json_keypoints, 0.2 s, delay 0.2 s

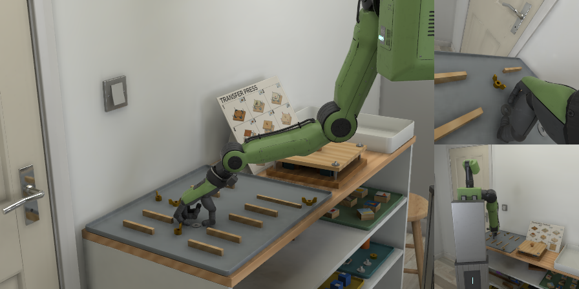R 554 -204 -1, 0 1 -100, 99 -13 0, 17, tips 17 24 106, 17 69 107, 6 43 74, -10 40 66. Base. Camera 631 1409 766, -8 -95 -31, -100 9 -2
{"arm": {"points": [554.1, -205.1, 119.1, 535.8, -201.3, -0.9, 572.7, -206.2, -0.9], "thumb": [16.6, 23.9, 106.3], "index": [17.1, 68.9, 107.1], "middle": [6.3, 43.3, 74.0], "ring": [-9.8, 39.9, 66.0]}, "base": [0.0, 0.0, 0.000]}

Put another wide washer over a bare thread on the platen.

{"arm": {"points": [554.2, -205.1, 116.6, 538.8, -201.8, -3.3, 568.9, -205.8, -3.4], "thumb": [17.6, 28.9, 106.3], "index": [18.2, 64.2, 108.1], "middle": [6.3, 43.3, 74.1], "ring": [-9.8, 39.9, 66.1]}}
